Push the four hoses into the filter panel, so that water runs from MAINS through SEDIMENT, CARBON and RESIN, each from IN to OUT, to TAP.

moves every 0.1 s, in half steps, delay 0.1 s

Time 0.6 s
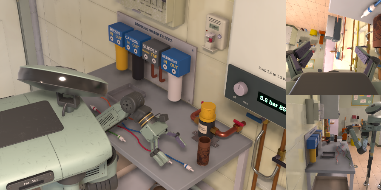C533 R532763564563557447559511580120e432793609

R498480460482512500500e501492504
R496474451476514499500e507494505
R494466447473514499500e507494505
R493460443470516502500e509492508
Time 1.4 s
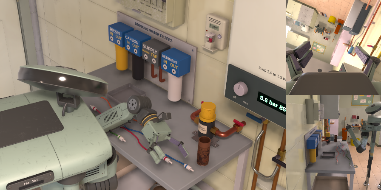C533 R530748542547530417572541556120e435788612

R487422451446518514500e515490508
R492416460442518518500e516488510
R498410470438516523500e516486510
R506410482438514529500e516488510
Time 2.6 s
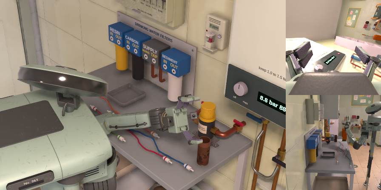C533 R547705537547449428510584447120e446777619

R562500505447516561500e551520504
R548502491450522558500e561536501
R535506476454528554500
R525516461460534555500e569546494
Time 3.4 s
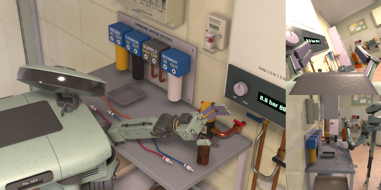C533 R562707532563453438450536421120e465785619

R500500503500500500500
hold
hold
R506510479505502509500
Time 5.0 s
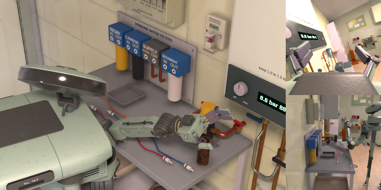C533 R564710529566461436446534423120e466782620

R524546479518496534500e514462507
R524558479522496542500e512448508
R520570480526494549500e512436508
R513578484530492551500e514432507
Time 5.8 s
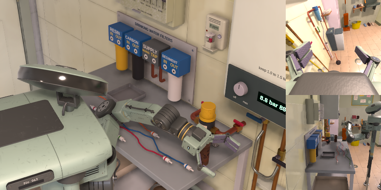C533 R569738523574534442434523428120e471759622

R446574522545488553500e528426487
R436560530547486552500e524418485
R432546537546486548500e517420483
R431534540545486541500e516428481
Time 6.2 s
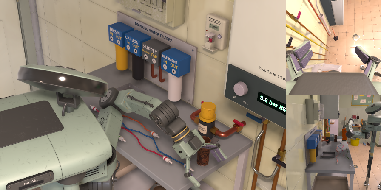C533 R557752528559574466433521429120e476744620

R433522538541488536500e516438481
R440510535536490530500e516448481
R451502531531492524500e511456483
R463500524523494517500e507468486
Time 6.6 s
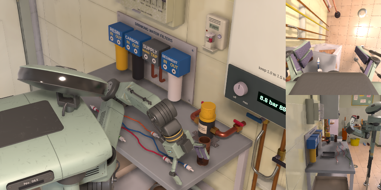C533 R543756537541591494434525429120e478731616

R475498516516496513500e505476490
R486498509e505486493
hold
hold
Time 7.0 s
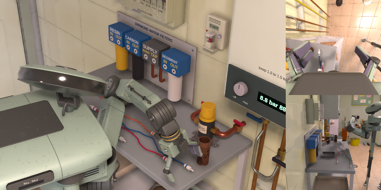C533 R539756540534594504434527430120e479726614

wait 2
B500501500
B500504502
B500509504
R498500501500500500500 B499515506
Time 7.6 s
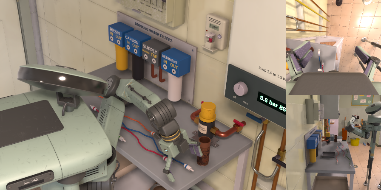C533 R539756540534594504434527430120e479726615

B499521508
B498526510
B498530511
B498534513
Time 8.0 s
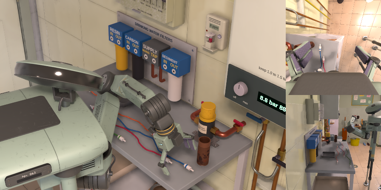C533 R534756550534594505435527429120e472726623

R500500500 B498537514
B498539515
B498541516
B497543517
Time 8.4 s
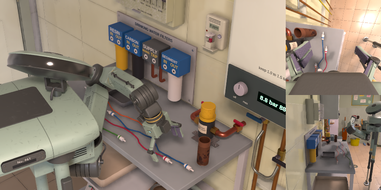C533 R524756568534594506438527426120e460726638

B497544517
B497544517
B498543517
B498543517
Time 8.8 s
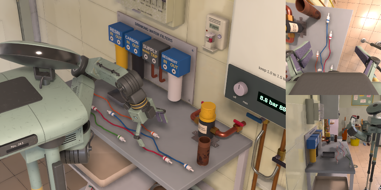C533 R511756589533594507442527423120e444726656

B498542516
B497538515
B497536514
B498532512
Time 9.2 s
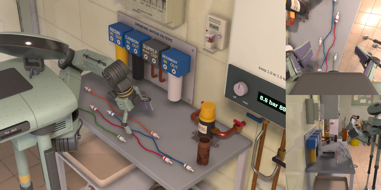C533 R499756608533594509446527421120e428726672

B499527510
B499523509
B499518507
B499513505
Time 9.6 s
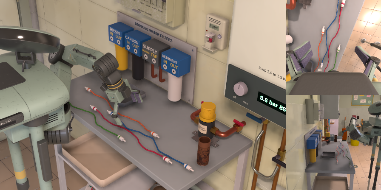C533 R489756621533594510448527419120e416726683

B500507503
hold
hold
hold
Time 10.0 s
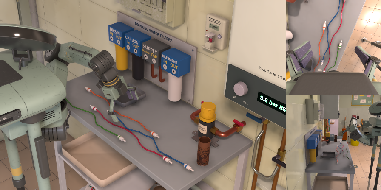C533 R486756625533594510449527418120e413726686

hold
R520508486497504500460
R544516471497508500460
R566524457497510500460
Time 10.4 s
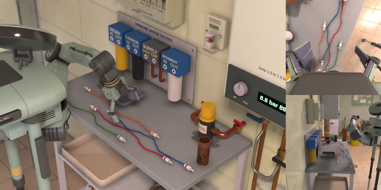C533 R488756624533594509448526419120e415726686

R580530446496512498460
R589534441497514497460e613512488
R589536441499516498460e616518483
R590536439499516498466
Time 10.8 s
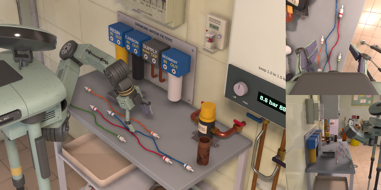C533 R503762613534594505442525423090e433725683

R589534441496514498500
R589532438493516498500
R590530439492516499500e584520466
R590530439490516501500e580524464
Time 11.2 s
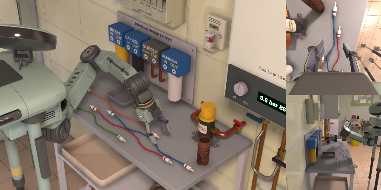C533 R522770601533594499433523429056e454728677

R583532443488516502500e571530466
R560536460488514502500e549534480
R537536476490510501500
R518524490
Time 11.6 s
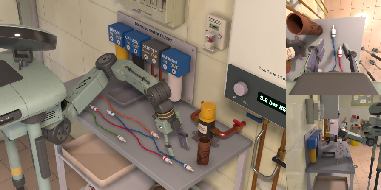C533 R538777589530595489425516436056e469733670

hold
hold
hold
R507520496500500500474
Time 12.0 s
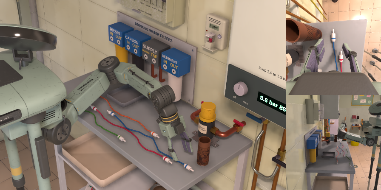C533 R540780588530594486424515437056e470736670

R514540491
R516550491
R515546493
R510534494
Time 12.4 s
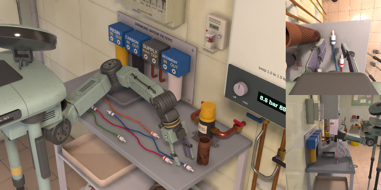C533 R543786587530594486424515437044e473739669

R509526495
R504514499e500500500
hold
hold
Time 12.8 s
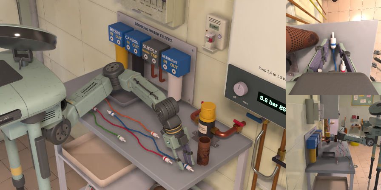C533 R544791586530594486424515437030e474742669

hold
R501504502500500500470
hold
hold
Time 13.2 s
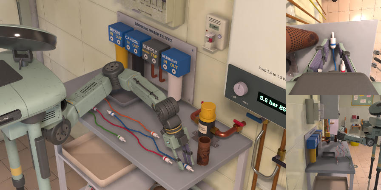C533 R544791586530594485424514437026e474742669

hold
hold
hold
hold
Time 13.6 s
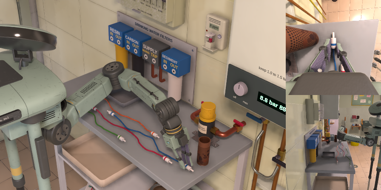C533 R544792586530594486424515437015e474742669

hold
hold
hold
R494482505500498500500
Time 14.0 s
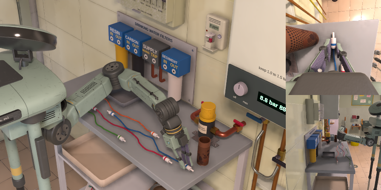C533 R544792586530594486424515437015e474742669

R487462516500494500500
R474460538500486500500
R463474558498476501500e448482534
R451482578498468501500e428480542
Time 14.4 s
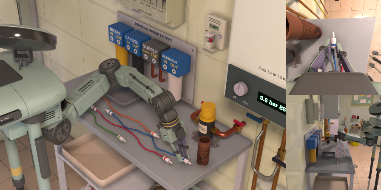C533 R541786591532594488429515432015e471739671

R446480588498464501500e417480544
R444476589498462501500e414484541
R447472586498462501500e416486534
R453468581498460501500e421484527
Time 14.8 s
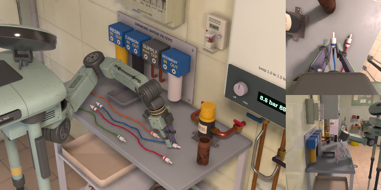C533 R530781609534594495449514415015e454736680

R460462576497460500500e426480518
R466454568497460500500e435474510
R471448561496460501500e444474505
R480438551496462501500e459468498
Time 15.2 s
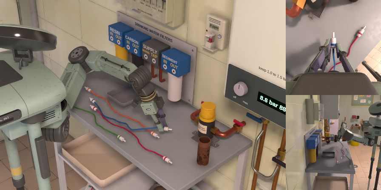C533 R522772624535594502475512404015e438732685

R488432544496462498500e472466492
R495430546496460498500e489486496
R497436552494462500500e496496498
R499444564493462501500e490492498
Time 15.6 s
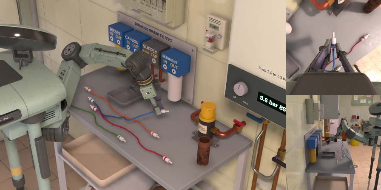C533 R519759634534594508502508400015e431727684

R500450571496460501500e481480496
R502456580496460501500e479478494
R503460584496462501500e479480494
R504464591494460500500e482482494
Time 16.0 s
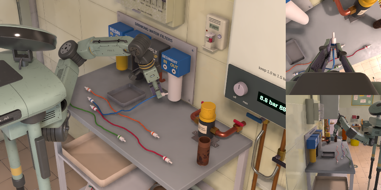C533 R519748650530594513530504405015e428724684

R505470593494462500500e488486495
R512478592496462501500e498488494
R520488585497464500500e508490494
R526500565499470498500e516494494
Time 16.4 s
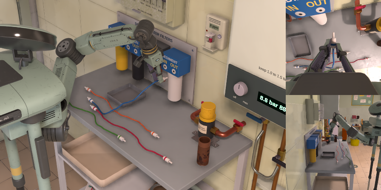C533 R521743669525595516555500416015e426721683

R528508542500478497500e517498496
R518508519
R507502505500496500500
hold
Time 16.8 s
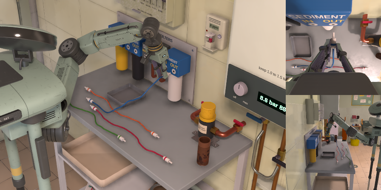C533 R526744676524595519565499424015e429721682

R500500500500500500500
hold
R503500500
R512500508
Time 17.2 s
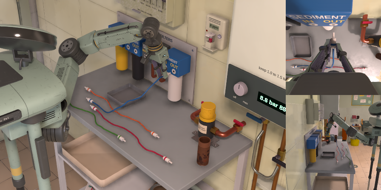C533 R526744677524595519565499424015e429721682

R521500516
R520500517
R517500517
R519500516503498497500
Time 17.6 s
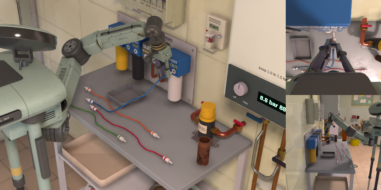C533 R529744679524595519565499424015e432721681

R523502517
R527502522505500493500
R529502525e507500499
R525502523506500492500
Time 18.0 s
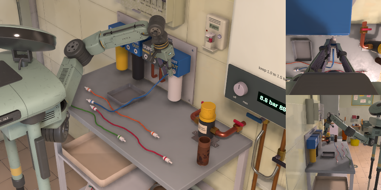C533 R532744682524595519566499425015e435722681

hold
hold
hold
R508502506502500496500
R500500497502500499500
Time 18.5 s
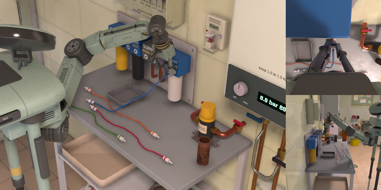C533 R532744682524595520566500425015e436721681

R497500497500500500500
hold
hold
R499500498500502500510
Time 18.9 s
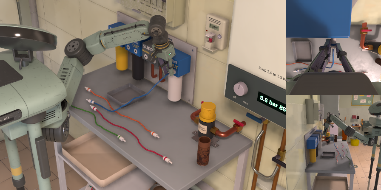C533 R532744682524595520566500425015e435721681

R497500497500502500506
hold
hold
hold
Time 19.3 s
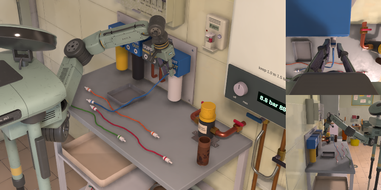C533 R532744682524595520565500424021e435721681

hold
R489478493500498500535
R477460488499496498500
R462460493499488496500
R450478503498480494500e453486500
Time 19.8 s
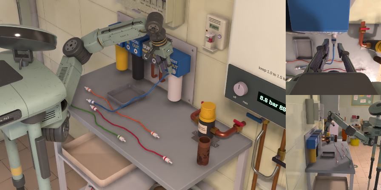C533 R529738680524595520567499426029e434719680

R439496512495472494500e439492505
R432506516495466494500
R428516517495462494500
R430522517496460495500
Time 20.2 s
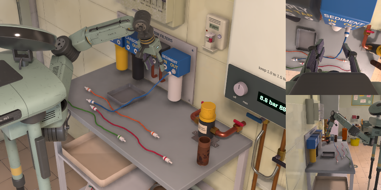C533 R516738683524594523581493442056e422718681

R433526517496460495500
R436530515496460495500e439504496
R435534516496460498500e440502494
R436532515497460500500
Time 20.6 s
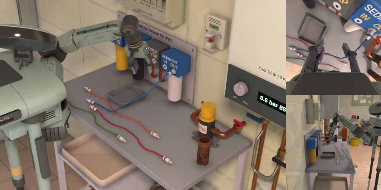C533 R502744686521594527594488468056e408720682

R439534515497460497500
R439536515497460497500
R436534515497460497500
R436532515497460497500e449504486
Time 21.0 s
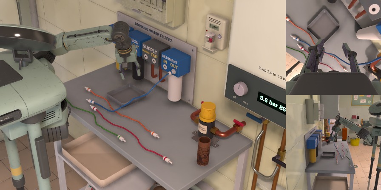C533 R489751690515594531599486496056e396721681

R435532513496460498500e449502483
R437530512494460500500
R438528510493460501500
R437526512493460501500
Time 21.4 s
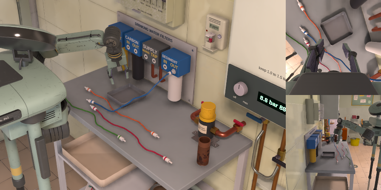C533 R475757692507595531595484526056e385722678

R435522510493460504500
R437520509491460505500
R438518508490462506500
R441518508490462506500e477510491
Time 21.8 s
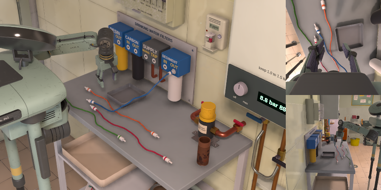C533 R462762694497596526584489553056e377723674

R448522507491462508500
R457526508491464511500
R471528506493472511500
R484526503498480510500
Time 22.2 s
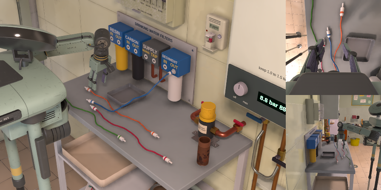C533 R452767696485597517568498573056e373725673

R496516501500490506500
hold
hold
R496520501500498500466
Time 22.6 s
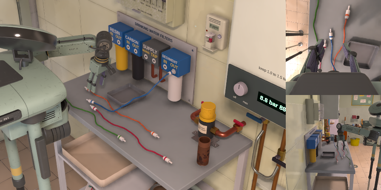C533 R451770696481597515563500578056e374724673

R490542501500496500500
R484560500500494500500
R483566501500494500500e479524500
R483566501500496500500
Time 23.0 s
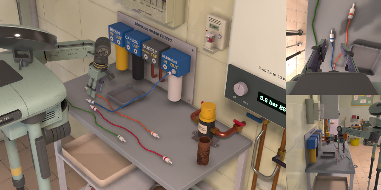C533 R448779696480597515560500580040e372728674

R484560503500496500500
R488546505
R493534504
R496518501
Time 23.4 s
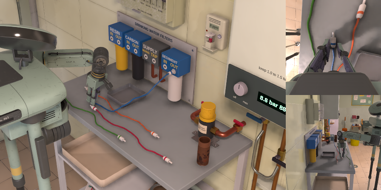C533 R446790697480597514558500581022e369733674

hold
R500504500
R500504500500500500478
hold
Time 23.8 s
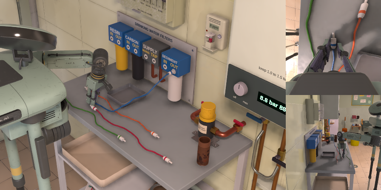C533 R445792697480597514558500581022e368734674

hold
hold
hold
hold
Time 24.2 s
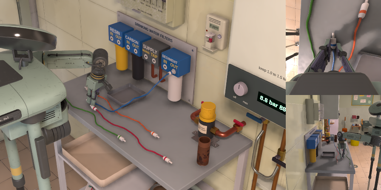C533 R445792697480597514558501581015e368734674

hold
hold
hold
hold
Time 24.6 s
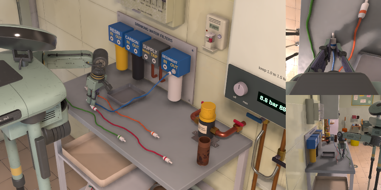C533 R445792697480597514558501581014e368734674

R503478503503502500500
R507456505504504499500
R508446509504512499500
R509450516507518499500e502478493
